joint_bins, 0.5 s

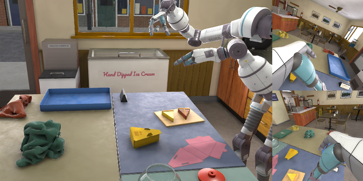R joints 30 68 15 109 85 -78 41, 611 -481 488, 13 55 -82, 98 -21 1, 71, tips 22 -7 153, 22 114 154, 8 54 93. L joints 50 15 -21 111 44 -71 59, 732 -53 401, 5 -83 -56, -100 -2 -7, 82, tips 22 13 152, 21 -124 154, 9 -55 93. Torso joints 540. Base. Camera 1599 901 722, -48 -80 -36, -86 50 3

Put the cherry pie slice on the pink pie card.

121 108 98 144 93 152 142 98 127 138 128 129 114 115 128 128 128 114 138 106 118 147 139 77 124 128 118 128 128 139 128 128 128 128 128 128 128 128
